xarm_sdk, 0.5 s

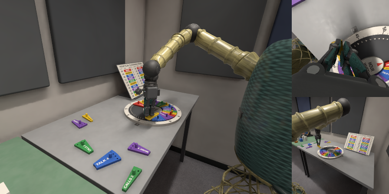R 604 -15 84, -1 1 -100, 63 -77 -1, 11. Camera 353 644 417, 36 -87 -33, -92 -40 5
arm.set_servo_cartesian([603.9, -15.1, 83.5, -179.5, 0.1, 39.4])
arm.set_gripper_position(80)

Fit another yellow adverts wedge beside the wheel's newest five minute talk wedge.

arm.set_servo_cartesian([625.6, -70.6, 73.5, -179.7, -0.1, 71.6])
arm.set_gripper_position(0)
